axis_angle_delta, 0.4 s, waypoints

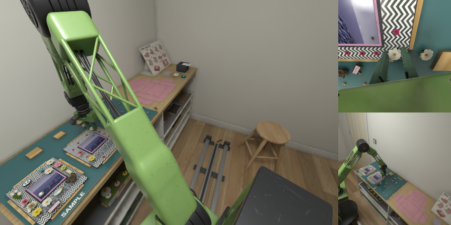R 769 -18 28, 0 0 -100, 85 53 0, 31. Base. Camera -3 131 671, 52 -58 -63, -74 -67 0

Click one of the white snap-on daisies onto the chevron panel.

position: 0.0 0.0 0.0; rotation: -0.23 0.94 -0.24 0.2; gripper: 4.1
base: 0.0 0.0 0.0
